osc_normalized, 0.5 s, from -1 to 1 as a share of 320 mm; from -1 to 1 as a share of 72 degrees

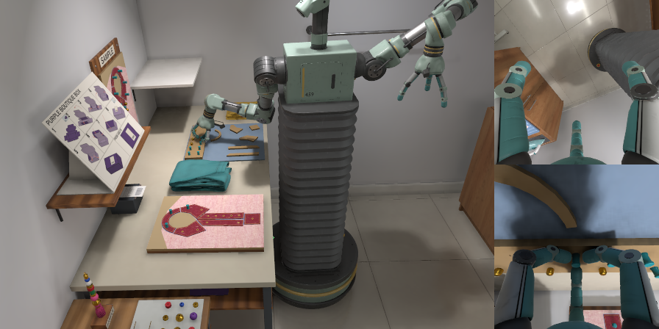R -275 -569 26, -1 -37 -93, 85 -49 19, 19, tips 0 -17 133, 16 9 132, -16 9 132. L 307 331 481, 0 0 -100, 0 -100 0, 142, tips 0 82 147, 71 -41 147, -71 -41 147. Base. Camera 1600 -279 1073, -84 -2 -55, 1 100 -5

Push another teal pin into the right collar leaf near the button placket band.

[0.001, 0.001, -0.002, 0.000, 0.000, 0.000, 0.90, 0.000, 0.008, -0.001, -0.007, -0.003, 0.001, 0.009, -0.002, 0.001, 0.000, 0.001, 0.000, 0.000, 0.000, 0.000, -1.00, 0.000, 0.000, 0.000, 0.000, 0.000, 0.000, 0.000, 0.000, 0.000, 0.000, 0.000, 0.000]
